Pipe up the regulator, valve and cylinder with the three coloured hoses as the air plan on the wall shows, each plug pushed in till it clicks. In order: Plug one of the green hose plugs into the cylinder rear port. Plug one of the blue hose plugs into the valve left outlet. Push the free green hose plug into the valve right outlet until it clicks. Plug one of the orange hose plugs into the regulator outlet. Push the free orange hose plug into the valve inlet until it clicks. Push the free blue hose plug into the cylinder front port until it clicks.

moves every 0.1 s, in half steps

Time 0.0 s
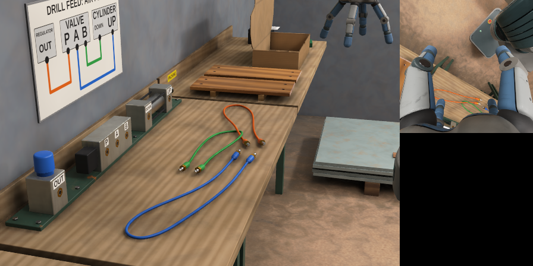C520 R611576661500600500454500411161t500407658i593500658m500593658r407500658e670532625

hold
B500500503
B500500513
B500500526
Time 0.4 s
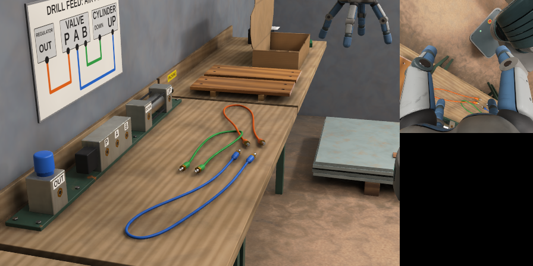C520 R609576660500600500456500410161t500407658i593500658m500593658r407500658e670532625

B500500539
R499500498 B500500549
B501500558
R497500499 B501500565
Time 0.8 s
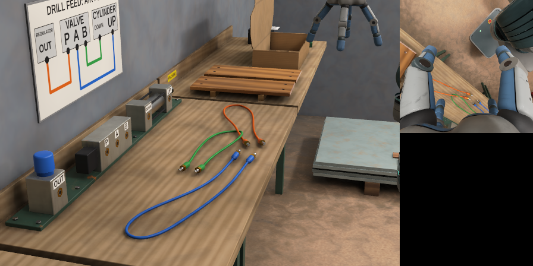C520 R598576649500600500471500404161t500407658i593500658m500593658r407500658e664533625

B500500570
B500500574
B500500575
B500500574
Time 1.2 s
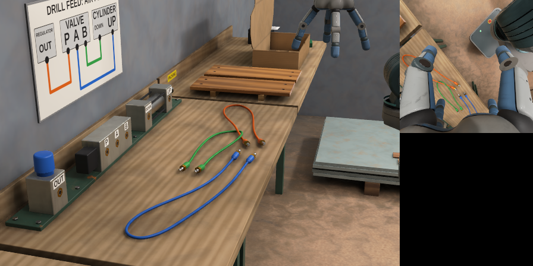C520 R585576630500600500493500400161t500407658i593500658m500593658r407500658e655532622

B501500571
B501500566
R500500500 B500500559
B500500549
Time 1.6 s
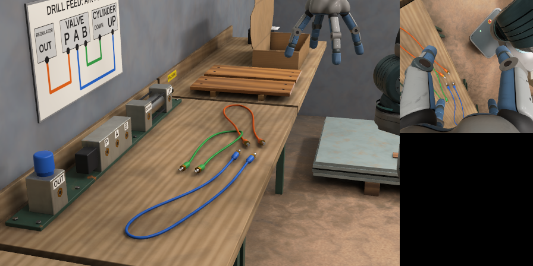C520 R578576613500600500513500401161t500407658i593500658m500593658r407500658e648532618

B500500538
B500500527
R500500502 B500500515
R502500502 B504500502
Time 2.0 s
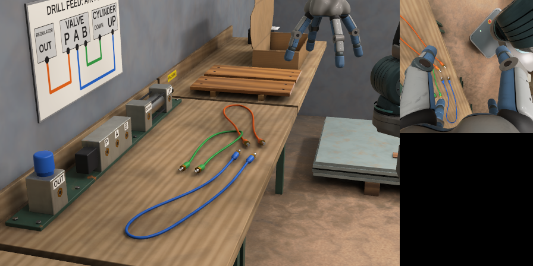C520 R577576606500600500520500402161t500407658i593500658m500593658r407500658e645532616

B515500488
B530499475
B543498465
R496502501 B549498462
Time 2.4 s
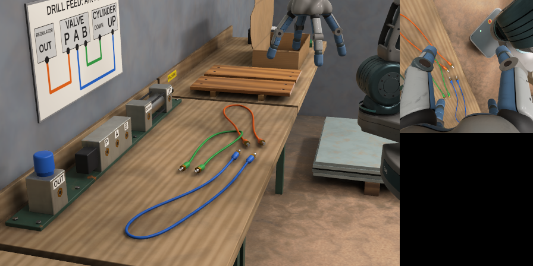C520 R567576610500600500513500401161t500407658i593500658m500593658r407500658e636533615

B548498464
B540499470
B526499481
B511500493
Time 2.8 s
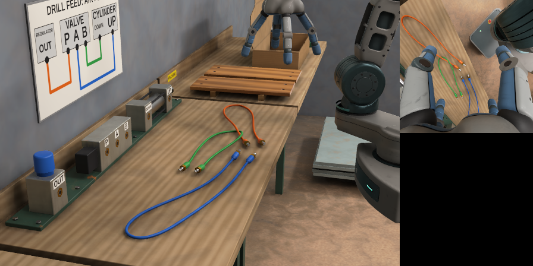C520 R551577618500600500504500400161t500407658i593500658m500593658r407500658e621532616

hold
R502498498
hold
hold
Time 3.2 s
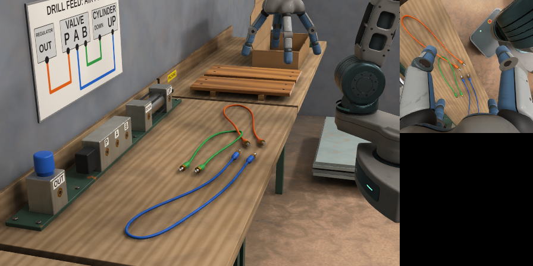C520 R551576617500600500504500400161t500407658i593500658m500593658r407500658e621532616

hold
R486502503500508502500t500507500i493500500m500493500r507500500
R466506506500518504500t500512500i488500500m500488500r512500500
R429514513499536508500t500511500i489500500m500489500r511500500
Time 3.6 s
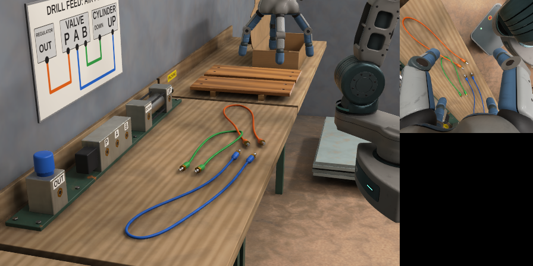C520 R546577618498600500494500400149t500416658i584500658m500584658r416500658e618532616

R400522521499552512500t500511499i489500499m500490499r510500499
R404526524499550512500t500511500i489500500m500489500r511500500
R422526521499540512500t500511500i489500500m500489500r511500500e456496525
R435524520497536512500t500512500i489500500m500489500r511500500e464498534
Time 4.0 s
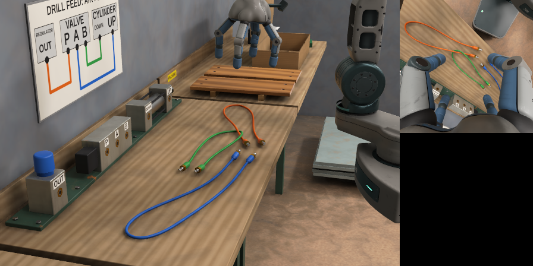C520 R527583623491600501461497408123t500430658i572500658m500572658r428500658e605530616

R426532527497544514500t500511500i489500500m500489500r511500500e458502521
R408542528495552516500t500512500i489500500m500489500r511500500
R398554527493552516500t500512500i489500500m500489500r511500500
R394564521487546517500t500512500i489500500m500489500r511500500
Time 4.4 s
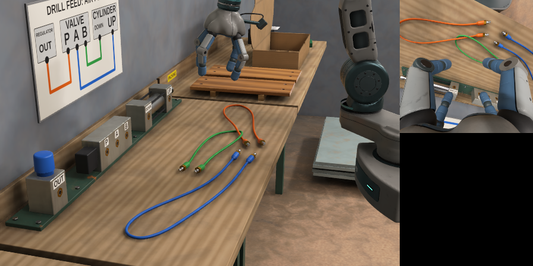C520 R507592629482598501432488428094t500446658i558500658m500559658r441500658e593532620

R392572495481536519500t500512500i488500500m500488500r512500500
R396576465473524520500t500512500i488500500m500488500r512500500
R412572440463514518500t500512500i488500500m500488500r512500500
R429566421455508513500t500513500i487500500m500487500r513500500
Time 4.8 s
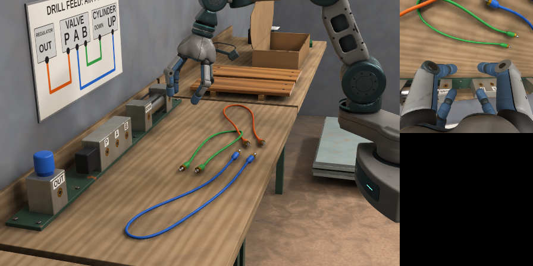C520 R487608620470594484424466445064t500461658i544500658m500545658r455500658e578537623

R448556406447504509500t500513500i487500500m500487500r513500500
R465548393441502506500t500506500i487500500m500487500r513500500
R481536395438504502500t500506500i488500500m500488500r512500500
R492522405438504496500t500508498i490500497m500490497r510500497
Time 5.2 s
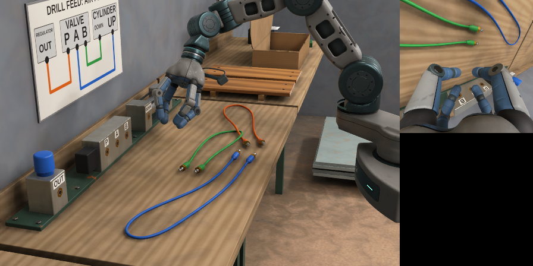C520 R480617600467582453423448463041t500471658i531500658m500531658r469500658e566543627

R499512424444506492500t500502500i498500500m500498500r502500500
R502508442453506491500t500499500i499500500m500499500r501500500
R505504462466504494500t500498501m500500501r500500501
R503502478480502495500
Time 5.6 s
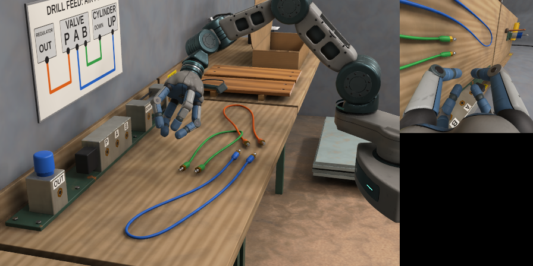C520 R480618586469563429418444486035t500473658i527500657m500527658r473500658e559549630

R503500490490502497500
R500500496
R500498500498500500500
hold
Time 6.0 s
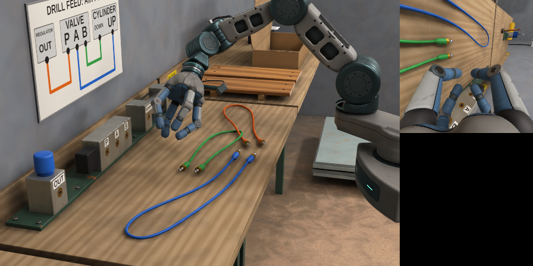C520 R480618585469561427418445488035t500473658i527500657m500527658r473500658e558550631

hold
R525522480502500500500
R547544461506500498500e531484482
R545564461508500499500
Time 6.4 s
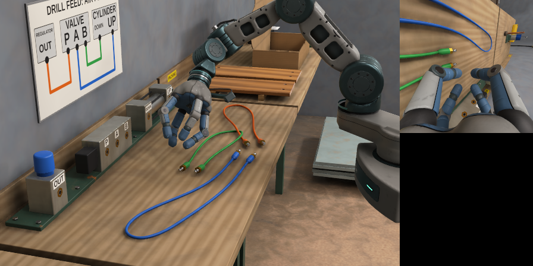C520 R486624580470563429417445487035t500473658i527500657m500527658r473500658e561548629

R528572478506502498500
R511558491
R504534498502500498500
R502516500
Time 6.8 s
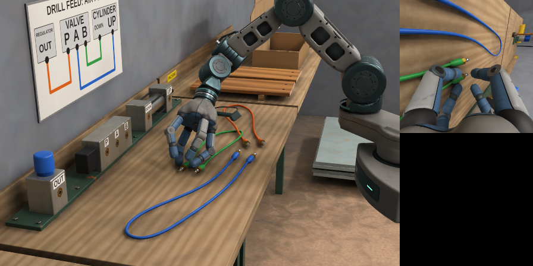C520 R489635578470565431417446486035t500473658i527500657m500527658r473500658e560550628

R500508500
hold
R500502500
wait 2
R500504500t500511500i488500500m500488500r512500500
hold
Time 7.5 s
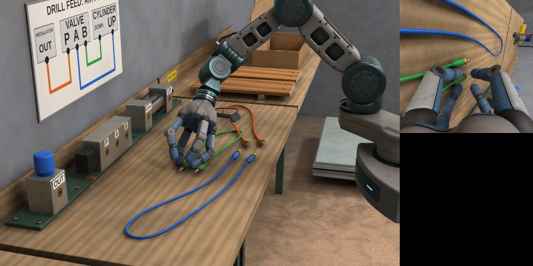C520 R489636578470565431417447486029t500477658i524500658m500524658r476500658e560550628

R498504498t500506497i491500496m500491496r509500496
R500502498t500513491i482500488m500481488r521500487
Rt500522485i472500479m500472478r533500476
R500502500t500524485i473500479m500472479r536500474
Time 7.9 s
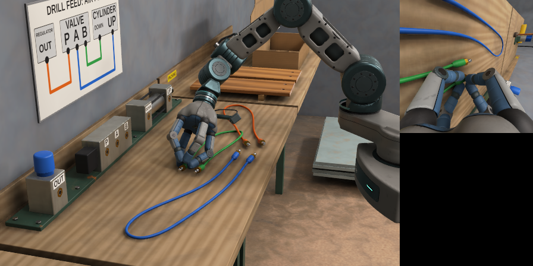C520 R489636578470565431417447486010t500481656i510500652m500510652r482500656e559551628

Rt500524485i475500481m500475480r536500473
Rt500524485i475500481m500475480r536500473
R500500500t500525484i474500479m500473479r538500471
Rt500526483i473500478m500473478r539500470
R500502500i472500478m500472477r539500469
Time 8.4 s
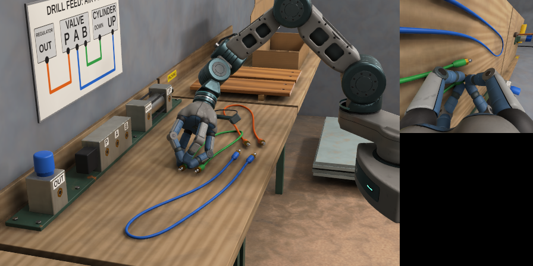C520 R488637578470565431417447486007t500483655i508500651m500508651r483500656e559551628

hold
Rt500527482i471500476m500471475r541500467
R500504500t500529480i469500473m500469473r542500464
Ri468500472m500468472r543500463
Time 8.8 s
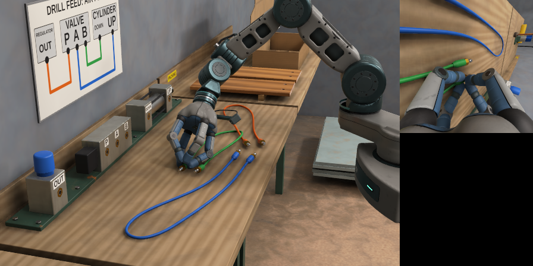C520 R488637578470565431417446486007t500483655i508500651m500508651r483500656e559551628

R500504500
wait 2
Rt500528483i512500505m500511505
Ri514500505m500514505
Ri520500508m500520508
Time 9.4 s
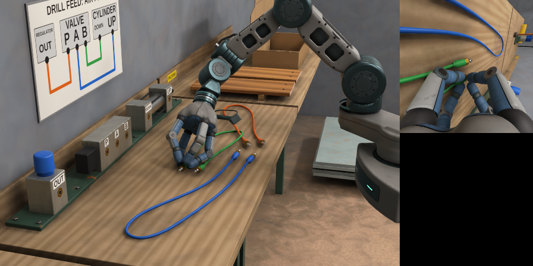C520 R488637578470565431417446486016t500483655i518500655m500517655r483500656e559551628

Ri520500507m500520507
Ri521500506m500521506
Ri521500504m500521504
Ri522500503m500522503
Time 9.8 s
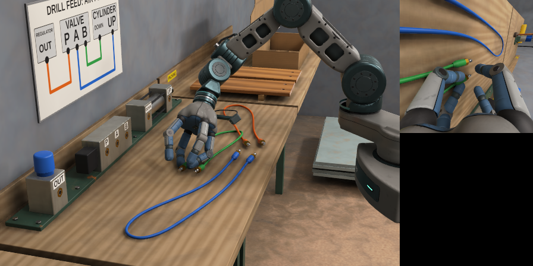C520 R488637578470565431417446486041t500483655i543500662m500543662r483500656e559551628

Ri522500501m500522501
Ri522500500m500522500r543500464
Ri522500498m500522498
Ri522500497m500522497
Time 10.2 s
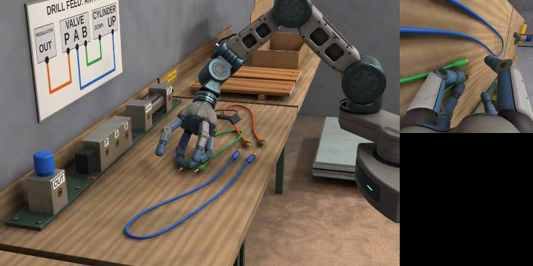C520 R488637578470565431417446486064t500483655i566500662m500566663r483500656e559551628

Ri522500495m500522495
hold
R500496502
R500486506
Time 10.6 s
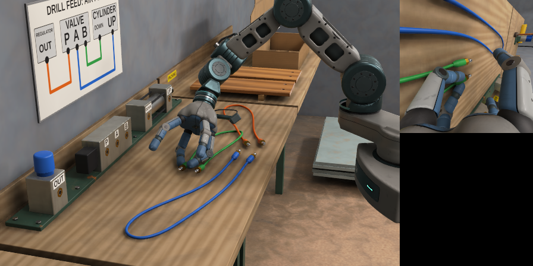C520 R489636578470566431417447486085t500483655i587500658m500587658r483500656e559551628

R499472522500508500500
R497462542500518500500
R498462560500536500500
R495470572502550500500
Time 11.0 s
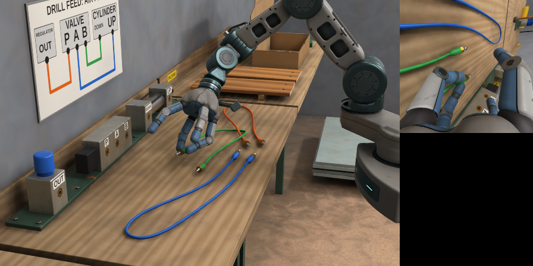C520 R487629588457566438415447502086t500483655i588500658m500588658r483500656e567546629

R495476578502556500500
R493482580502558498500
R491488580500558498500
R491490578500558498500
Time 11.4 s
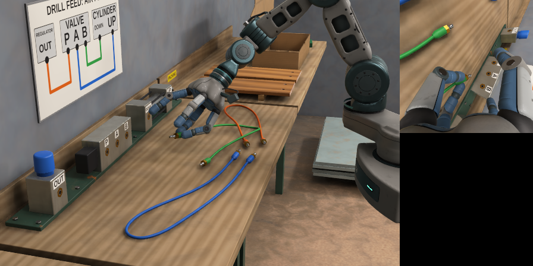C520 R485626606436566461423448537086t500483655i588500658m500588658r483500656e579538628

R489492579502558498500
R485496579502558498500
R481498577502558498500
R479500577502558498500e497496478
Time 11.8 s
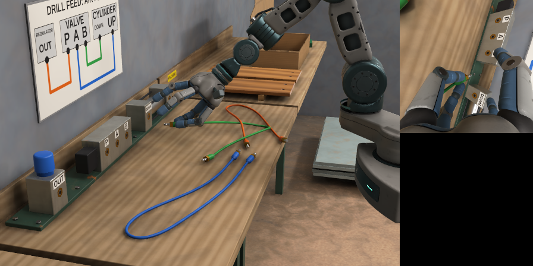C520 R481625624427568491445448565086t500483656i588500658m500588658r483500656e584535623

R475502571502560498500e484500475
R474502562500556498500e468502472
R471504546500542498500
R472506534502528498500
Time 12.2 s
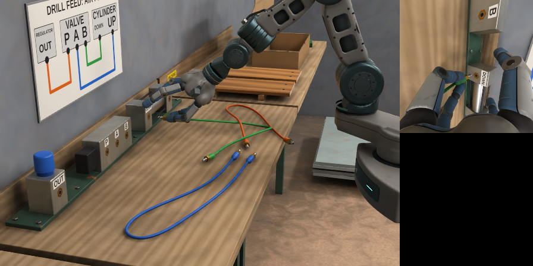C520 R477625636429568515468449580086t500483656i588500658m500588658r483500656e579535619

R479506521502514498500
R485504509
R492502503
hold
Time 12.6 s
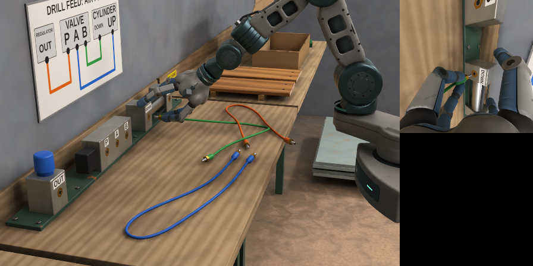C520 R473626639430569520473449582086t500483656i588500658m500588658r483500656e575536618

hold
hold
hold
hold
R500500498
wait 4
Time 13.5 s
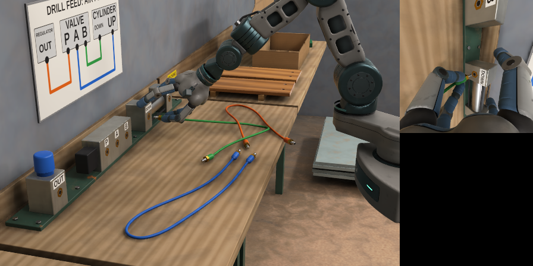C520 R473626639430569520473449581086t500483656i588500658m500588658r483500656e574536618

R496498502
R492498503500502500500
R490498505
R488496505
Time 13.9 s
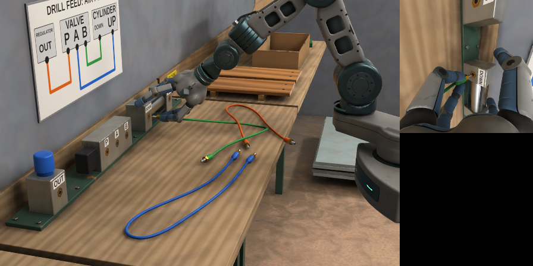C520 R472626640430569521473449582086t500483656i588500658m500588658r483500656e573537618

R490496503
R492500503
R494502506
R494502506
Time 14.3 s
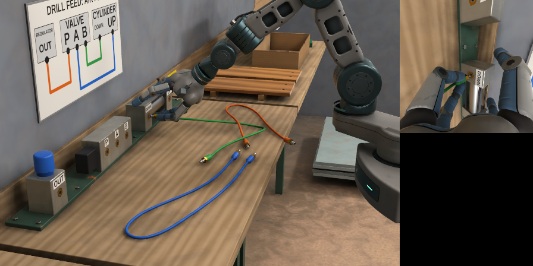C520 R470626640430569521473449582086t500483656i588500658m500588658r483500656e572537618

R496504506
R496504504
R496502504
R494500502
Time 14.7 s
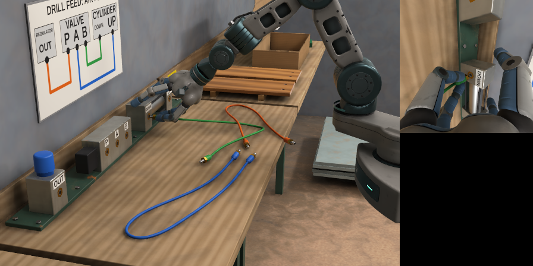C520 R469626641430569520473449582086t500483656i588500658m500588658r483500656e571538619

R490498501
hold
R494498502
hold
hold
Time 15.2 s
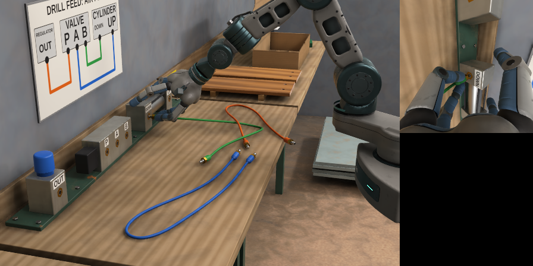C520 R468626642431569520473449582086t500483656i588500658m500588658r483500656e570538619

R490500503
R484498505
R480498507
R480498507
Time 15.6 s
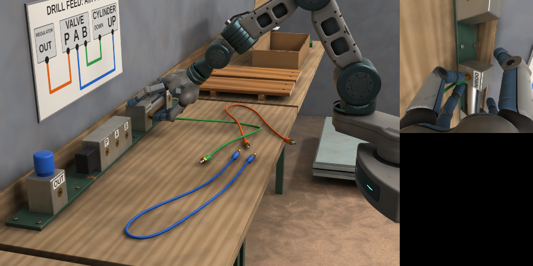C520 R467626642431570520473449582086t500483655i588500658m500588658r483500656e569539619

R475496508
R471498508
R471498508
R480500507
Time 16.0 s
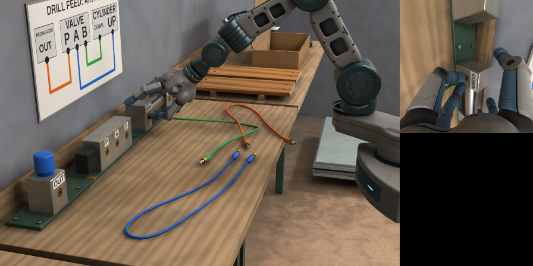C520 R465626642431570520473450582085t500484655i588500658m500588658r485500655e567540619

hold
hold
R484500505
R490502505
R490502503
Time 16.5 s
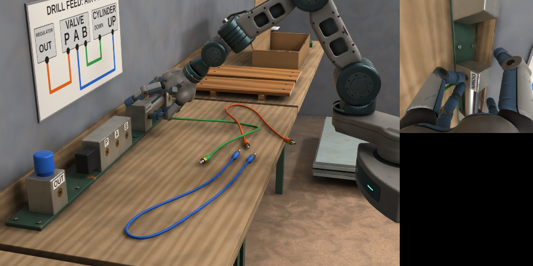C520 R465626642432570520473450582085t500484655i588500658m500588658r485500655e568539619

hold
hold
R496502502t500494503i488500500m500489500r496500502
R502500500r494500503
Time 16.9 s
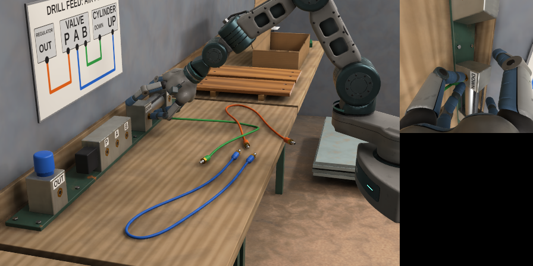C520 R465625642431569521473449582081t500483656i582500658m500582658r484500655e568539619

R508492499i489500499m500489499
R518482493500502500500i489500500m500490500
R543460479500508500500i488500500m500489500
R565450460500518500500i488500500m500488500
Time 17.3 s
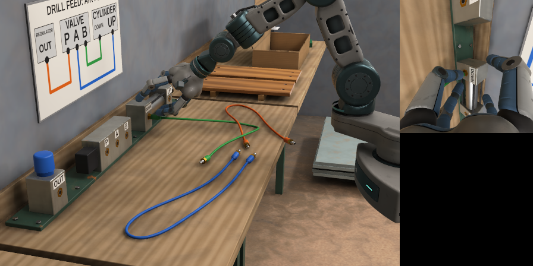C520 R471619640431569523477449583072t500479658i568500658m500569658r479500658e574536617

R578456443500534502500i489500500m500489500
R579470433502550502500i488500500m500489500
R579480427502558502500i488500500m500489500
R577484427502560502500i488500500m500488500
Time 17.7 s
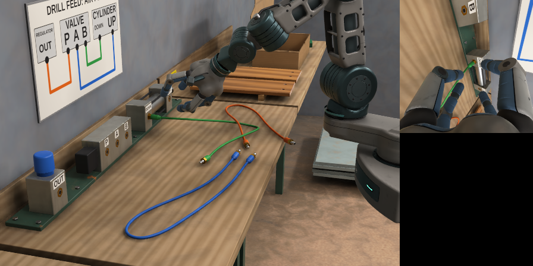C520 R489613626442568546508449586058t500479658i554500658m500556658r479500658e584531604

R579488429504560502500i488500500m500488500e475500428
R577492427504560502500i488500500m500488500e461504421
R577496425504562500500i488500500m500487500e454508409
R575498421504562500500i487500500m500487500e450512401
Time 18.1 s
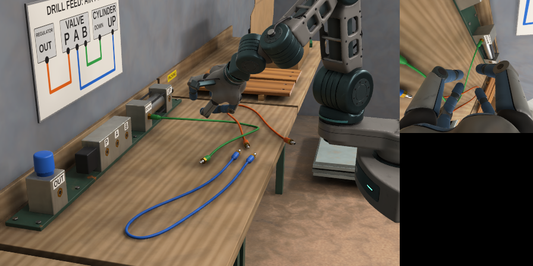C520 R504612614462566565539448576046t500478658i541500658m500543658r479500658e578531589

R575502421506560500500i487500500m500487500
R575506423504560500500t500498500i492500500r498500500
R573514423504560498500t500495500i493500500m500492500r495500500
R569520426504560498500r495500500e453524397
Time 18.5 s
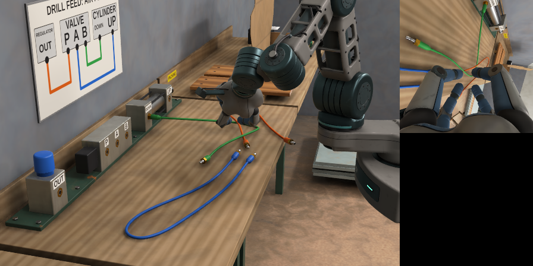C520 R522613596496564577570447547035t500475658i528500658m500529658r476500658e569535569

R558526440504560498500e450526403
R543528453504558498500e447528418
R524526474502544498500e454526445
R511522489500528498500e468518470
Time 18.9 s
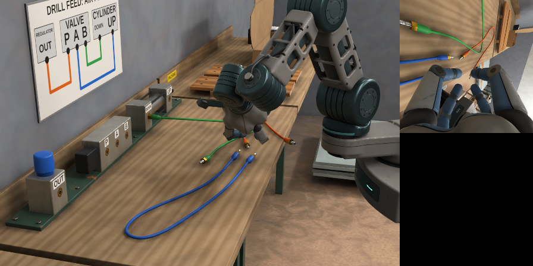C520 R531619587525562574582445518035t500474658i527500658m500527658r474500658e559540552

R504512498500514500500
R500504500
hold
hold
R471514518498502500500
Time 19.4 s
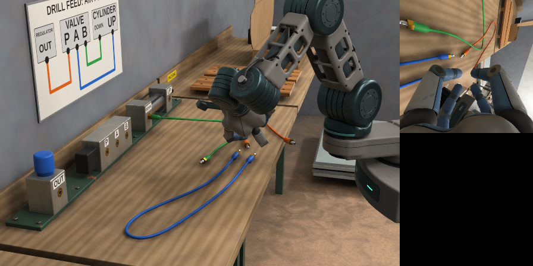C520 R531620587528562574582446515035t500474658i527500658m500527658r474500658e557541551

R446532534494504500500
R450558535492506499500
R470570522494504502500
R487554507496502502500
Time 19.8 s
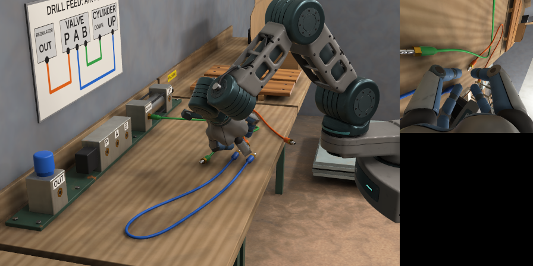C520 R522631593531565570583446514035t500474658i527500658m500527658r474500658e548547554

R494532500
R498516498
R500508500
hold
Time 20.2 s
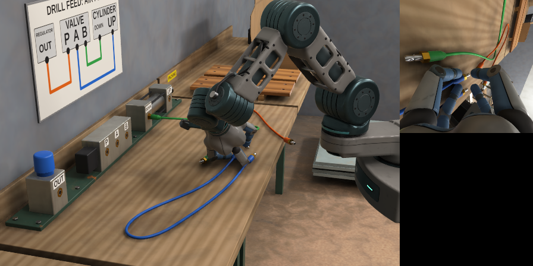C520 R521635593531565569583446514034t500474658i527500658m500527658r474500658e546549554

hold
R500502502t500506500i493500500m500493500r506500500
R500504502t500508498i490500496m500490496r509500497
Rt500519491i471500484m500470484r528500485
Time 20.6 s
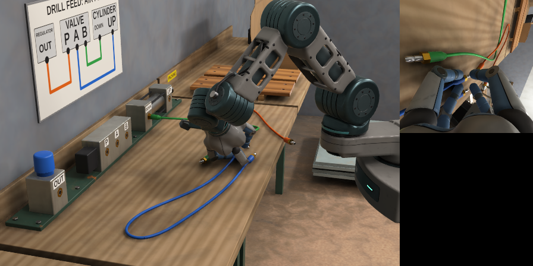C520 R521636593530566569583446514028t500477658i523500658m500524658r477500657e546549554

R500502500t500528482i459500470m500458470r541500470
Rt500521487i473500482m500473482r533500478
Rt500515492i486500492m500486491r524500486
Rt500511495i491500495m500491495r519500490
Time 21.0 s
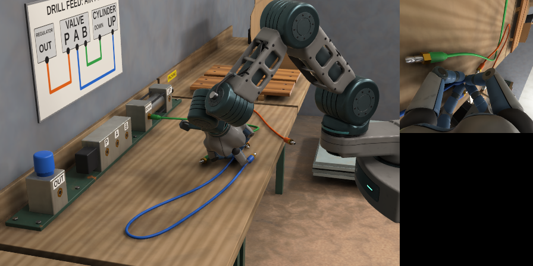C520 R521636593530565569583446514008t500482655i509500651m500509651r482500655e546549554

Rm500490494
R500502500t500512494i490500494
hold
hold
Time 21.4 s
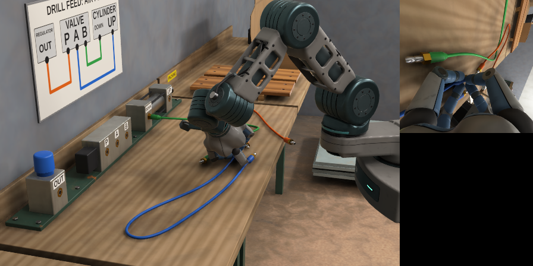C520 R521636593530565569583446514009t500481656i509500651m500510652r482500656e546549554

R500502500t500516491i485500490m500485490r525500485
Rt500512494i490500494m500489494r520500489
R502504500t500515491i485500490m500485490r524500485
Rt500519489i481500486m500480486r529500481
